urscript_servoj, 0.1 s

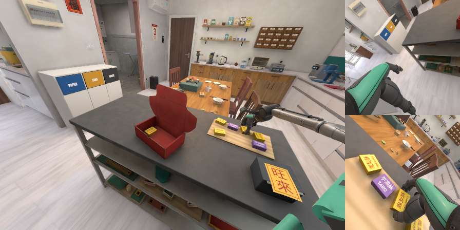R joints 96 87 -104 65 80 -42 28, 459 -720 25, -1 0 -100, 75 -66 -1, 57, tips 15 10 124, 23 82 125, 6 82 125, -10 40 66, -22 39 60. L joints 30 61 7 126 62 -100 28, 448 334 208, 0 0 -100, -100 0 0, 96, tips 15 12 123, 23 -106 124, 6 -106 125, -10 -40 66, -22 -39 60. Torso joints 239. Base. Head -25 25. Camera 143 -39 462, 76 -38 -53, -42 -91 6
servoj([1.6810, 1.5249, -1.8222, 1.1427, 1.3881, -0.7333, 0.4836]) # right
rq_move(104) # right
set_thumb([0.015, 0.010, 0.124]) # right
set_index([0.023, 0.082, 0.125]) # right
set_middle([0.006, 0.082, 0.125]) # right
set_ring([-0.010, 0.040, 0.066]) # right
set_little([-0.022, 0.039, 0.060]) # right
servoj([0.5257, 1.0633, 0.1306, 2.1978, 1.0847, -1.7378, 0.4873]) # left
rq_move(0) # left
set_thumb([0.015, 0.012, 0.123]) # left
set_index([0.023, -0.106, 0.124]) # left
set_middle([0.006, -0.106, 0.125]) # left
set_ring([-0.010, -0.040, 0.066]) # left
set_little([-0.022, -0.039, 0.060]) # left
set_torso([0.239])
set_base([0.000, 0.000, 0.0000])
set_head([-0.4366, 0.4365])

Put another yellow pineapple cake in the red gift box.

rq_move(141) # right
set_thumb([0.015, 0.017, 0.124]) # right
set_index([0.023, 0.080, 0.125]) # right
set_middle([0.006, 0.081, 0.125]) # right
set_ring([-0.010, 0.040, 0.064]) # right
set_little([-0.021, 0.039, 0.058]) # right
set_little([-0.021, -0.038, 0.060]) # left
set_base([0.000, 0.000, 0.0004])
